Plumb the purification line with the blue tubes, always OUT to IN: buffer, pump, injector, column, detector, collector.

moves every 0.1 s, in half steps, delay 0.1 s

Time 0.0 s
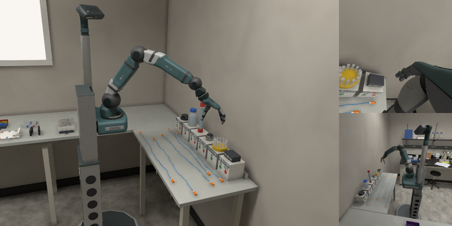C519 R570633606500600499597500477096t515488623i521606624m504606625e462547629

hold
R500494500
R500482500e500482500
R500466500e500464500
R500452500e500454500
R500446500e496454501
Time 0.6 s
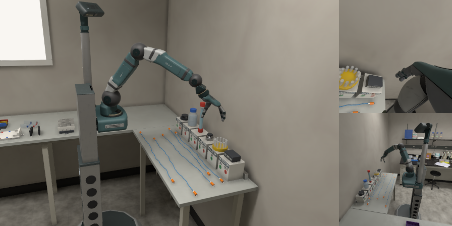C519 R570626606500600499597500477096t515488623i521606624m504606625e461541629

R500450500e498456501
R500456500e500458500
R500460500e500458500
R500462500e500458500
R500470500e504460499
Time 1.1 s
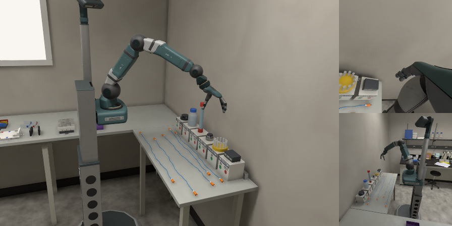C519 R570615606500600499597500477096t515488623i521606624m504606625e461531629

R500484500e504476499
hold
hold
hold
hold
E501500
